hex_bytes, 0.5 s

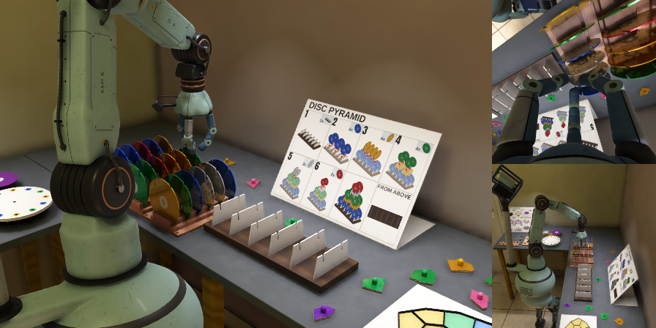R -128 491 1303, 0 100 -1, 21 0 98, 19, tips 0 -18 147, 15 9 146, -15 9 146. Base. Camera 687, 0 38 92, 100 -1 0

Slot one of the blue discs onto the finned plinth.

8CF8038A080B7F9CC6DD7800800800800800800800800800800800800
